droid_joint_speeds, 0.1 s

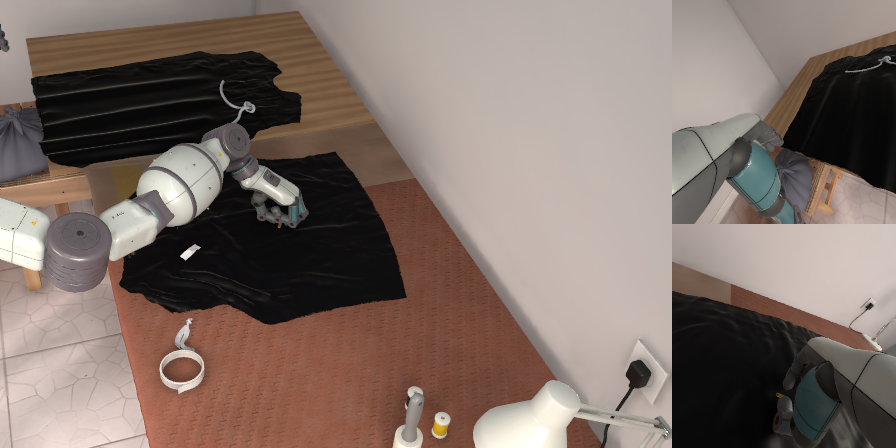R joints 51 74 -11 76 35 -82 81, 625 -907 5, 2 -4 -100, 2 -100 4, 4, tips 24 40 134, 27 76 136, 9 54 93. L joints 124 22 -77 110 55 -98 81, 720 -90 213, 0 0 -100, -100 0 0, 119, tips 22 14 152, 30 -130 154, 6 -130 154. Torso joints 287. Camera -786 -1382 1289, 74 18 -65, 29 -95 7

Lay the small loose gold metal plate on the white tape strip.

[0.02, -0.03, -0.02, -0.03, -0.03, 0.02, 0.00, 0.96, 0.000, 0.000, 0.000, 0.000, 0.000, 0.000, 0.000, 0.000, 0.000, 0.00, 0.00, 0.00, -0.01, 0.00, 0.00, 0.00, 0.00, 0.000, 0.000, 0.000, 0.000, 0.000, 0.000, 0.000, 0.000, 0.000, 0.000]
